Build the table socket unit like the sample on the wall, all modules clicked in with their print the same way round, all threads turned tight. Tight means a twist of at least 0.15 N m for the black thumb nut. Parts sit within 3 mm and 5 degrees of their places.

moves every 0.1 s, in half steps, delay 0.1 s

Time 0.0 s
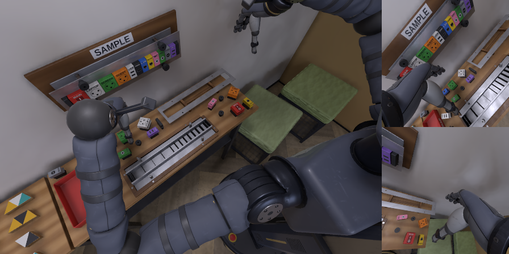C562 R545595382500600500467500595096t515488623i521606624m504606625r487607622l472604602e628573373 L450615315500600500533500405096t515512623i521394624m504394625r487393622l472396602e459621233

hold
Lm500502500
Li498500500m500519499r500511501l500502501
Li496500500m500544485r500542494l502524507
Li495500500m502554462r502563467l506554496
Lm502540457r503550448l507560468
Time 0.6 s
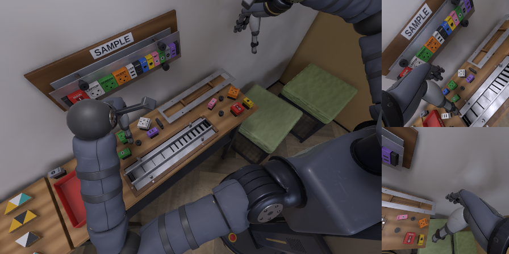C562 R545595382500600500467500595096t515488623i521606624m504606625r487607622l472604602e628573373 L450615315500600500533500405080t515512623i517394624m504440608r488439612l474425609e459621233

Li498500500m502517470l505537455
Ll501510465
Lm500501494l500500486
Lm500500495r500499495l500499494
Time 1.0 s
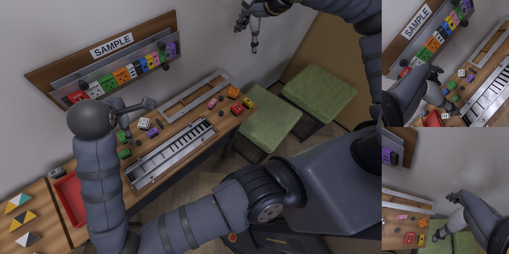C562 R545595382500600500467500595096t515488623i521606624m504606625r487607622l472604602e628573373 L450615315500600500533500405072t515512623i515395624m506457578r490461570l478462563e459621233

Rm500498500
Ri498500500m500481499r500489501l500498501 Lr500500498
Ri496500500m500456485r500458494l502476507 Lr500500499
Ri495500500m502445462r502437467l506446496
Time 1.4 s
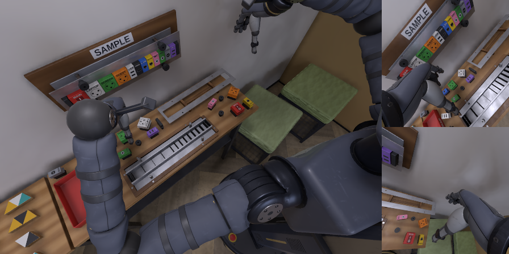C562 R545595382500600500467500595091t515488623i519605624m504583622r487589622l472597606e628573373 L450615315500600500533500405072t515512623i515394624m506457574r490460567l479461560e459621233

Rm502460457r503451448l507440468
Ri498500500m502484470l505463455
Rm501496488l501490465
Rm500499494l500500486
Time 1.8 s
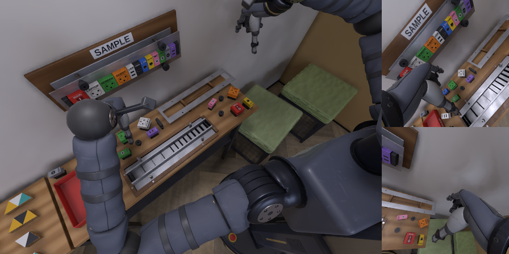C562 R545595382500600500467500595071t515488623i515605624m506544579r490540571l479538566e628573373 L450615315500600500533500405072t515512623i515394624m506457574r490460566l479461560e459621233

Rm500500495r500500495l500501494
hold
L503502501
L503504503
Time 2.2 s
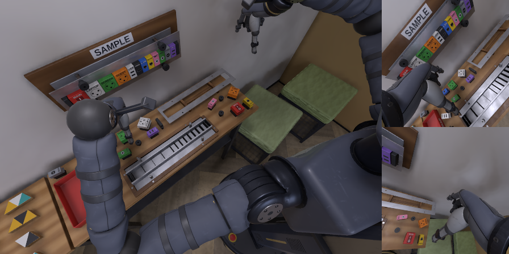C562 R545595382500600500467500595072t515488623i515606624m506544574r490540566l479539560e628573373 L450615315500600500533500405072t515512623i515394624m506457574r490460566l479461560e459621233

L507508506499498498500e498506507
L509512507499496496500e498508507
L512516510e498512511
L516518513499498496500e498512511
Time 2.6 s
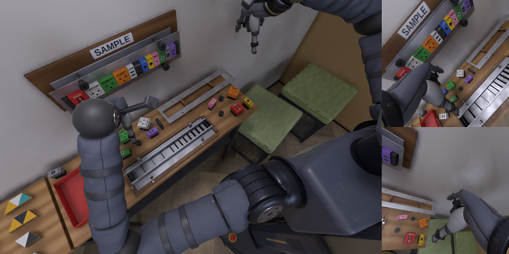C562 R545595382500600500467500595072t515488623i515606624m506544574r490540566l479539560e628573372 L452618316502600499534499406072t515512623i515394624m506457574r490460566l479461560e459622235

L522518517500498496500e498514511
L525520520500498496500e498516516
L528520522500498496500e496518523
L531520525499498496500e495516526
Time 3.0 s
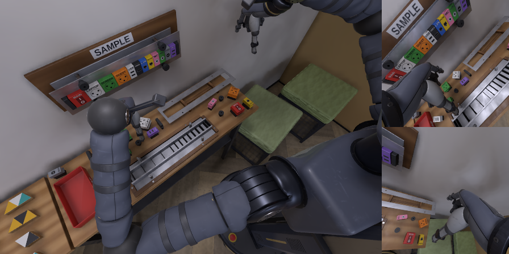C562 R545595382500600500467500595072t515488623i515606624m506544574r490540566l479539560e628573373 L457622321505600499536497407072t515512623i515394624m506457574r490460566l479461560e458626238

L534520528499498496500e494514524
L537518529e494512530
L539516530e494514534
L544512530e493510533
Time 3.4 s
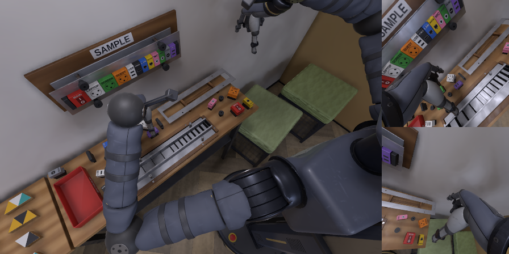C562 R545595382500600500467500595072t515488623i515606624m506544574r490540566l479539560e628573372 L465626327507600498536496407072t515512623i515394624m506457574r490460566l479461560e457628245

L544512530502502499500e495506532
L543510528e495504532
L542506527501502502500e494502534
L542504525501504504500e495500536
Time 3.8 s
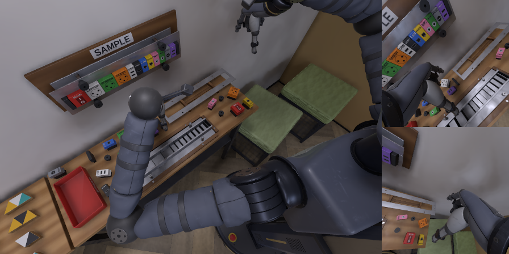C562 R545595382500600500467500595072t515488623i515606624m506544574r490540566l479539560e628573373 L474628333506600499535497407072t515512623i515394624m506457574r490460566l479461560e456628252

L541504523501504504500
L538502520501502504500
L532500516501502504500e497488527
L527500513501502504500e497488520
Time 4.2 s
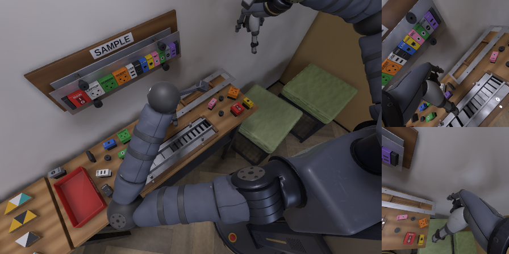C562 R545595382500600500467500595072t515488623i515606624m506544574r490540566l479539560e628573372 L482629337503600500533499406072t515512623i515394624m506457574r490460566l479461560e455627258

L523500510501502504500e498486516
L518500508e499490515
L513500506501500502500e498496511
Le500498504
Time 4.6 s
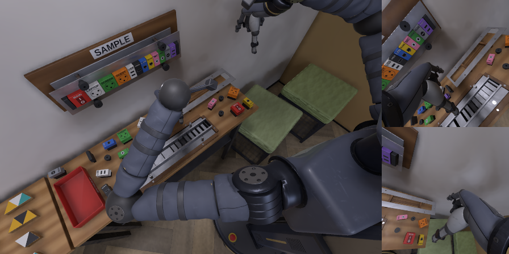C562 R545595382500600500467500595072t515488623i515606624m506544574r490540566l479539560e628573372 L486629339501600500533500405072t515512623i515394624m506457574r490460566l479461560e454625261

L503500501
hold
L502500499
hold
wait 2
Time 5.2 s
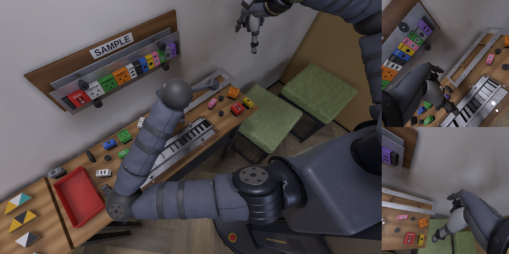C562 R545595382500600500467500595072t515488623i515606624m506544574r490540566l479539560e628573373 L486629339500600500533500406072t515512623i515394624m506457574r490460566l479461560e454625262

R498504494496500501500
R494510490491498505500
R491516482485496510500e507510506
R489520476479496512500e511510506 L500500500
R486522469473498515500e510516509
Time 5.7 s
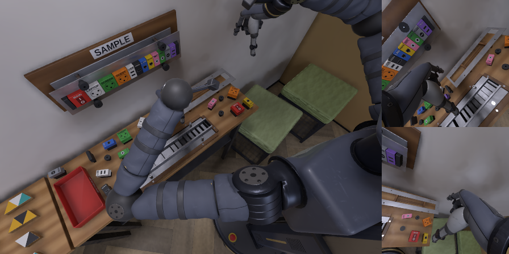C562 R543597379495600492466506594072t515488623i515606624m506544574r490540566l479539560e630575374 L486629339500600500533500406072t515512623i515394624m506457574r490460566l479461560e454626262

R483522462466498517500e511524513
R481522451461498521500e514528514
R482520443453498522500e517530515
R484514436447500523500e521534515
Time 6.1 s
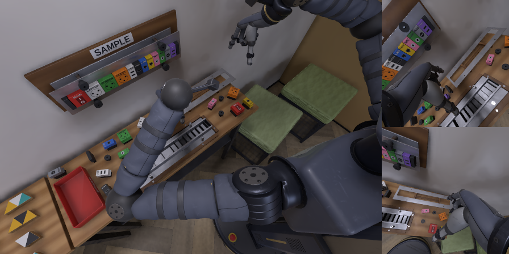C562 R539602369482593467462524589072t515488623i515606624m506544574r490540566l479539560e632581376 L486629339500600500533500406072t515512623i515394624m506457574r490460566l479461560e454626262

R484506431439504526500e521538515
R486498426432506524500e524544517
R492484424425508522500e525546516
R497470426418510521500e529548514
